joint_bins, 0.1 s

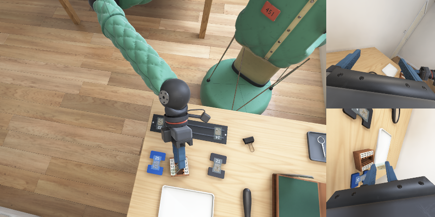R joints 85 37 -83 117 -127 50 -63, 768 76 89, 55 61 -57, 15 60 79, 26. L joints 55 96 -50 130 30 -15 -103, 690 459 247, 93 -35 -7, -34 -92 18, 110. Torso joints 475. Camera 807 92 675, -20 -28 -94, -70 72 -6

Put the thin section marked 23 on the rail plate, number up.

133 128 122 128 128 125 104 47 128 128 128 128 128 128 128 255 128
